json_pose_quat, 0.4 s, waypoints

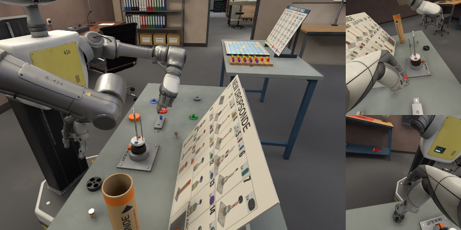R 455 -273 164, -9 -35 -93, -97 24 0, 40, tips 12 12 134, 17 89 136, 7 47 80, -11 44 71. L 550 82 142, -31 -21 -93, -53 85 -2, 0, tips 17 -38 134, 17 -61 135, 7 -48 68, -11 -46 60. Base. Camera 933 -574 566, -38 77 -52, 90 43 -1
{"right": {"position": [0.455, -0.273, 0.164], "rotation": [0.148, 0.605, -0.774, 0.113], "gripper": 0.040, "thumb": [0.012, 0.012, 0.134], "index": [0.017, 0.089, 0.136], "middle": [0.007, 0.047, 0.080], "ring": [-0.011, 0.044, 0.071]}, "left": {"position": [0.550, 0.082, 0.142], "rotation": [0.180, 0.271, -0.944, 0.060], "gripper": 0.000, "thumb": [0.017, -0.038, 0.134], "index": [0.017, -0.061, 0.135], "middle": [0.007, -0.048, 0.068], "ring": [-0.011, -0.046, 0.060]}, "base": [0.000, 0.000, 0.000]}

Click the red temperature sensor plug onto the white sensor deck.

{"right": {"position": [0.456, -0.274, 0.164], "index": [0.017, 0.090, 0.136], "ring": [-0.011, 0.044, 0.070]}, "left": {"position": [0.573, 0.025, 0.191], "rotation": [0.154, 0.536, -0.822, 0.114], "thumb": [0.020, -0.062, 0.125], "index": [0.022, -0.038, 0.125]}}
